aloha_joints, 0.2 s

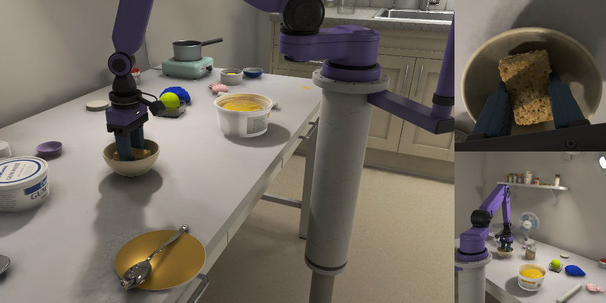R joints 3 17 55 106 0 19 20, 481 -129 44, 0 0 -100, 64 77 0, 41. Camera 573 744 462, -32 -84 -43, -94 35 0
[0.051, 0.290, 0.961, 1.845, 0.008, 0.334, 0.345, 0.44]

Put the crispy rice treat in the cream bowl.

[0.052, 0.289, 0.979, 1.838, 0.008, 0.322, 0.345, 0.41]
